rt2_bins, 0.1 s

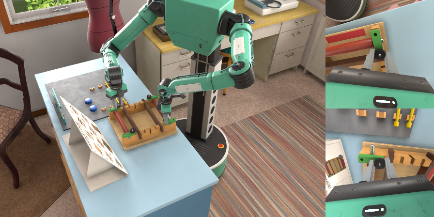R 569 -196 111, 0 0 -100, -96 26 0, 26. L 528 89 111, 0 0 -100, 81 58 0, 26. Base. Camera 1602 760 1267, -64 -41 -65, -54 84 0

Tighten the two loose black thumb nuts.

0 128 128 128 128 128 127 171 128 128 128 128 128 127 160 128 128 128
